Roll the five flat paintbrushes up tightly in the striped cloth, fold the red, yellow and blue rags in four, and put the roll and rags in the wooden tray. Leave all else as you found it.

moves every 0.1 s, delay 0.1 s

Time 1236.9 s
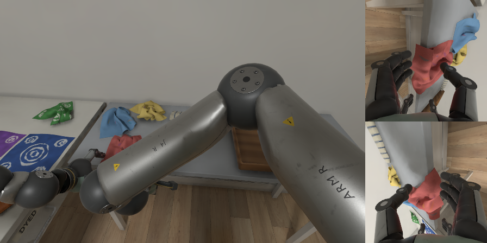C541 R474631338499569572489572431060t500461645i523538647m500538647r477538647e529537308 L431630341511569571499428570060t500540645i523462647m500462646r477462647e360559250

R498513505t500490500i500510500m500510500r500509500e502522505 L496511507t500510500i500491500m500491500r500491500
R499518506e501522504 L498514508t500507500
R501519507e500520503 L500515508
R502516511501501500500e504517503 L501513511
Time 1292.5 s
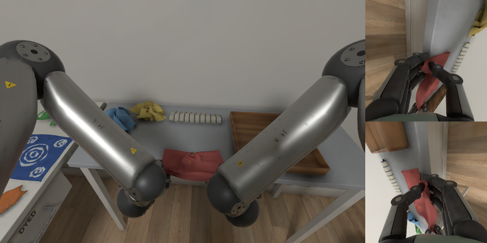C541 R532636336500569573489572432000t500490646i523498645m500507649r477500645e570530313 L485636339512569571499428570000t500512646i523500645m500495648r477502646e437534323

Rt500514493i500499499
Rt500513493m500483493r500499499
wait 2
R500496499 L500496499
R500490500499500500500 L500491499
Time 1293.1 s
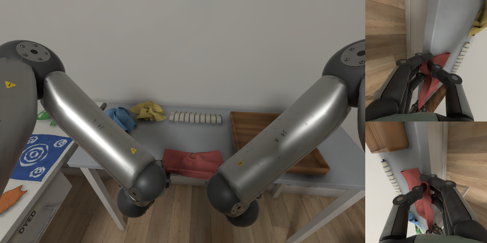C541 R532636336500569573489572432000t500495645i523496643m500510650r477499644e570530313 L485636339512569571499428570000t500510645i523504644m500494649r477505644e437534323

R500481501498500500500 L500483500499500501500
R500473502498500501500 L501475501497500501500
R500467505497500501500 L502469504497500501500
R501464509496499500500 L502466508497500501500
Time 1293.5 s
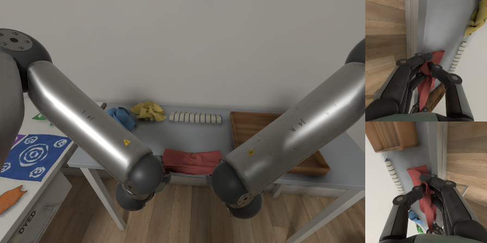C541 R532629337499570571489570430000t500495645i523496643m500510650r477499644e576523310 L485629340511571570499430571000t500510645i523504644m500494649r477505644e432528320

R501463513496499500500e535475477 L502464513496500501500t500487494
R502464516496500500500e530479478 L502463516496500501500
R501465517496500500500e526484480 L501465516496500501500
R501465517496500500500e522486481 L502465517496500500500
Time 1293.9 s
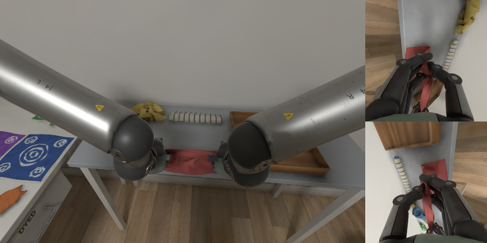C541 R532613342499575567489566426000t500495645i523496643m500510650r477499644e590513301 L485614345510574566500434575000t500510645i523504644m500494649r477506644e420518313

R502466519496500500500e518489484 L502466519496500500500
R502467521496500500500e514491487 L502467521496500501500
R503470524e509493490 L503469524
R503473527499500500500e505496494 L503473527499500500500
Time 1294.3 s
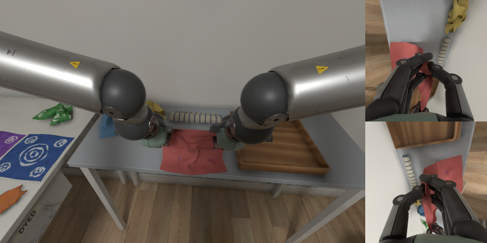C541 R533599351499579562490561422000t500495645i523496643m500510650r477499644e598507294 L486599354510579561501439579000t500510645i523504644m500494649r477506644e413512307

R503474529499500500500e502498497 L503474529499500500500
R503475529499500500500e499498499 L502475530
R503475529499500500500e497497500 L503475530
R502476529e494498502 L503476530500500500500
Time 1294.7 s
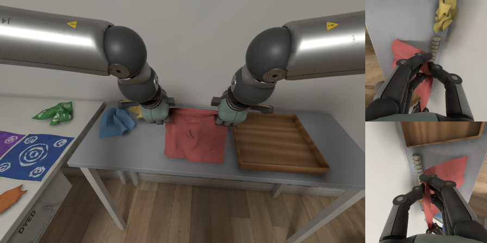C541 R534588364499580560490560420000t500495645i523496643m500510650r477499644e599505291 L487588366510580559501440580000t500510645i523504644m500494649r477506644e412510305

R503480532499500500500e491500505 L503479532499500500500
R503485534e489502508 L503484534
R503492536e488505511 L503491536
R503497535e487508513 L503497536
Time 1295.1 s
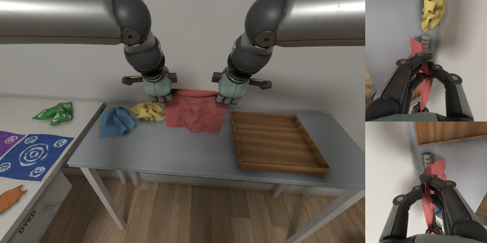C541 R535579378499581559490558419000t500495645i523496643m500510650r477499644e595505293 L488579381510581558501442581000t500510645i523504644m500493649r477506644e416509307

R504499533e487509512 L503499533
R503499528 L503499527
R502499519 L502498519
R501498510 L501498511
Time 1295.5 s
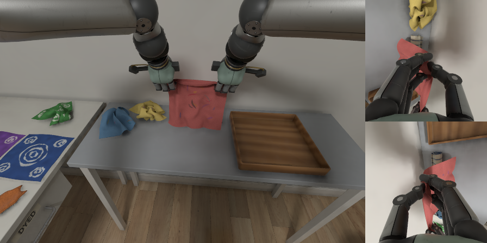C541 R536579393499581558490558419000t500495644i523496643m500510650r477499644e589508297 L489579395510581558501442581000t500510645i523504644m500493649r477506644e423511310

R500499503
R500499500
hold
hold
